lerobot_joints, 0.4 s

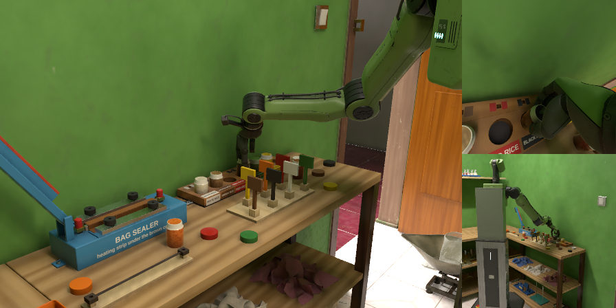R joints 8 37 77 -83 84, 435 -535 866, 0 0 -100, 3 -100 0, 33, tips 15 21 124, 24 69 125, 6 69 126, -10 43 56. Torso joints 814. Base. Camera 546 795 1320, -5 -95 -30, -100 5 1
{"j1.pos": 8.3, "j2.pos": 37.3, "j3.pos": 77.2, "j4.pos": -82.6, "j5.pos": 83.7, "grip.pos": 34, "thumb_x.pos": 15.0, "thumb_y.pos": 21.4, "thumb_z.pos": 124.2, "index_x.pos": 24.1, "index_y.pos": 69.1, "index_z.pos": 125.1, "middle_x.pos": 6.4, "middle_y.pos": 69.5, "middle_z.pos": 125.5, "ring_x.pos": -10.0, "ring_y.pos": 42.6, "ring_z.pos": 55.9, "t1.pos": 814.1, "forward.pos": 0.0, "left.pos": 0.0, "turn_left.pos": 0.0}

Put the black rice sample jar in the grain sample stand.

{"j1.pos": 7.9, "j2.pos": 37.2, "j3.pos": 76.7, "j4.pos": -80.8, "j5.pos": 82.8, "grip.pos": 19, "thumb_x.pos": 15.5, "thumb_y.pos": 37.6, "thumb_z.pos": 120.6, "index_x.pos": 23.0, "index_y.pos": 62.0, "index_z.pos": 123.3, "middle_x.pos": 6.0, "middle_y.pos": 61.0, "middle_z.pos": 122.9, "ring_x.pos": -10.0, "ring_y.pos": 42.6, "ring_z.pos": 55.8, "t1.pos": 814.1, "forward.pos": 0.0, "left.pos": 0.0, "turn_left.pos": 0.0}
